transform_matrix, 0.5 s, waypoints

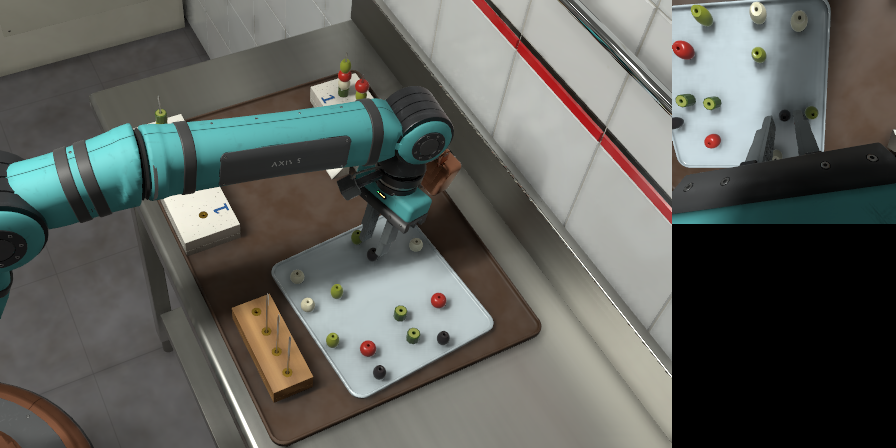R 736 -297 56, -21 0 -98, 0 100 0, 25. Camera 109 -810 1132, 44 42 -79, 74 -67 5
matrix: -0.977 0.002 -0.214 0.736 0.002 1.000 0.003 -0.297 0.214 0.003 -0.977 0.056; gripper: 0.025

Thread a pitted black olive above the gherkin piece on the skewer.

matrix: -0.977 0.002 -0.213 0.737 0.002 1.000 0.002 -0.297 0.213 0.002 -0.977 0.026
